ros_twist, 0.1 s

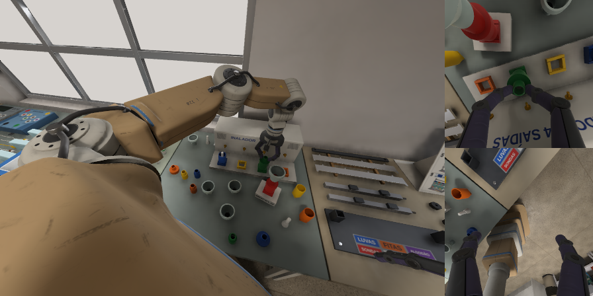R 336 -198 236, -10 3 -100, -27 -96 0, 126, tips 0 -74 146, 0 74 147. L 512 251 110, 0 0 -100, -35 94 0, 18, tips 0 18 146, 0 -16 147. Base. Head 48 45. Camera 74 60 617, 47 52 -71, 74 -67 0

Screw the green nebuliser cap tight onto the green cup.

right_twist: {linear: {x: 0.000, y: 0.000, z: 0.000}, angular: {x: 0.00, y: 0.00, z: 0.00}}
right_gripper: {position: 0.126}
right_thumb: {thumb_x: 0.000, thumb_y: 0.000, thumb_z: 0.000}
right_index: {index_x: 0.000, index_y: 0.000, index_z: 0.000}
left_twist: {linear: {x: 0.000, y: 0.000, z: 0.000}, angular: {x: 0.00, y: 0.01, z: -0.09}}
left_gripper: {position: 0.000}
left_thumb: {thumb_x: 0.000, thumb_y: -0.096, thumb_z: -0.071}
left_index: {index_x: 0.000, index_y: 0.118, index_z: -0.132}
cmd_vel: {linear: {x: 0.000, y: 0.000}, angular: {z: 0.00}}
head: {pan: 0.00, tilt: 0.00}
